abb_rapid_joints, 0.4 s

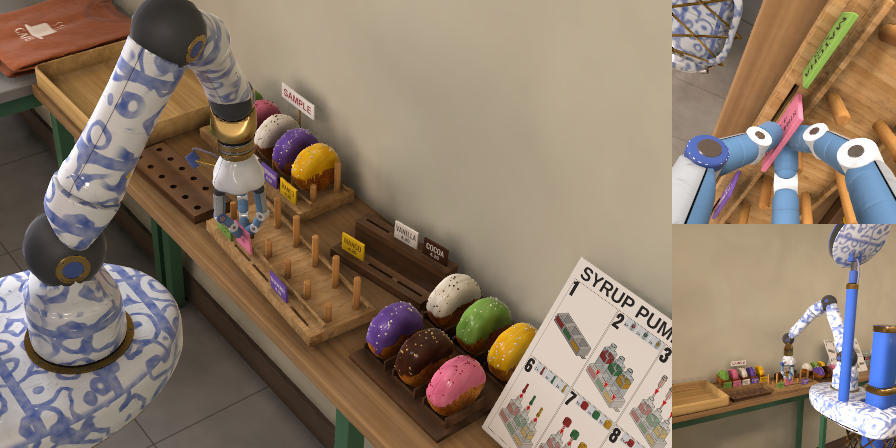R joints 13 26 39 122 -31 43 50, 416 108 78, 0 -8 -100, 100 -6 1, 2, tips 0 -10 148, 6 6 147, -7 6 146. Torso joints 508. Base. Camera -319 -1092 1170, 49 62 -61, 80 -60 3
MoveAbsJ [13.0,26.4,38.6,122.4,-31.2,42.7,50.4], vmax, fine, tool0;
g_MoveTo 2.4;
Set_thumb [0.0,-9.8,147.6];
Set_index [6.1,6.0,146.6];
Set_middle [-7.2,5.9,146.0];
Set_torso [508.5];
Set_base [0.0,0.0,0.0];

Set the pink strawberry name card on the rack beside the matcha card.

MoveAbsJ [13.0,26.6,38.5,122.3,-31.3,42.5,50.3], vmax, fine, tool0;
g_MoveTo 0.0;
Set_thumb [0.0,-2.4,144.2];
Set_index [0.4,0.5,142.9];
Set_middle [-1.7,0.6,142.3];
Set_base [0.1,0.0,0.0];
